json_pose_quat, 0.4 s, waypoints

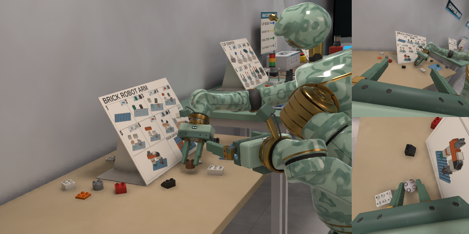R 524 110 799, -2 59 -81, 100 5 1, 31. L 268 392 972, 83 -56 -7, -56 -83 0, 110. Base. Camera -26 1174 1230, 47 -85 -23, -88 -48 -5
{"right": {"position": [0.524, 0.110, 0.799], "rotation": [0.220, -0.656, -0.689, -0.216], "gripper": 0.031}, "left": {"position": [0.268, 0.392, 0.972], "rotation": [0.199, 0.700, -0.212, 0.652], "gripper": 0.110}, "base": [0.000, 0.000, 0.000]}

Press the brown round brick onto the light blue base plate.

{"right": {"position": [0.465, -0.036, 0.823], "rotation": [0.203, -0.713, -0.630, -0.231], "gripper": 0.028}, "left": {"position": [0.268, 0.391, 0.972]}}
